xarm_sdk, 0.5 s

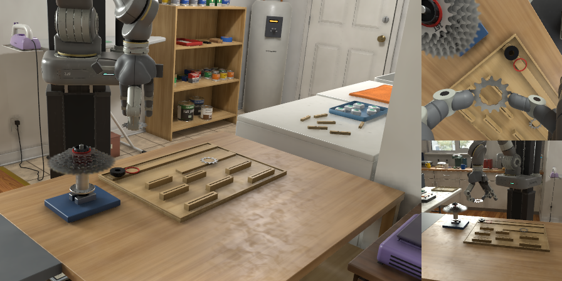R 545 131 180, -1 0 -100, -98 18 1, 48, tips 0 -38 159, 30 109 170, 0 34 161, -30 108 170. Base. Camera 1655 -3 529, -91 27 -32, 26 96 7
arm.set_servo_cartesian([544.6, 131.5, 180.4, 179.7, 0.0, -100.1])
arm.set_gripper_position(268)
arm.move_thumb(0.0, -37.7, 159.2)
arm.move_index(30.3, 108.6, 169.9)
arm.move_middle(0.0, 33.6, 160.8)
arm.move_ring(-30.3, 107.8, 170.3)
base.move(0.0, 0.0, 0.0)

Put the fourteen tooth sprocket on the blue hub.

arm.set_servo_cartesian([613.1, 16.3, 182.5, 179.8, -0.1, -110.2])
arm.set_gripper_position(184)
arm.move_thumb(0.0, -33.1, 157.2)
arm.move_index(30.3, 110.0, 169.2)
arm.move_middle(0.0, 26.7, 158.2)
arm.move_ring(-30.3, 107.4, 170.5)
base.move(-0.1, 0.0, 0.0)
